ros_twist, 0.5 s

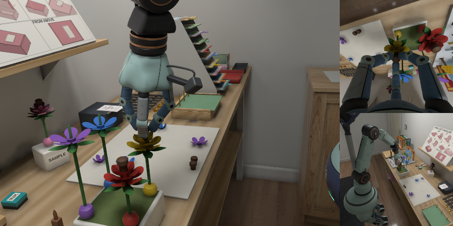R 425 205 1012, 20 -11 -97, 68 73 6, 15, tips 0 -16 146, 13 7 146, -15 7 146. Base. Camera 190 677 1236, 34 -87 -36, -94 -33 -7

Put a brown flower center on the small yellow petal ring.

twist: {linear: {x: 0.003, y: -0.003, z: 0.001}, angular: {x: 0.09, y: 0.16, z: 0.00}}
gripper: {position: 0.024}
thumb: {thumb_x: 0.000, thumb_y: -0.016, thumb_z: 0.003}
index: {index_x: 0.014, index_y: 0.010, index_z: 0.003}
middle: {middle_x: -0.017, middle_y: 0.010, middle_z: 0.003}
cmd_vel: {linear: {x: 0.000, y: 0.000}, angular: {z: 0.000}}
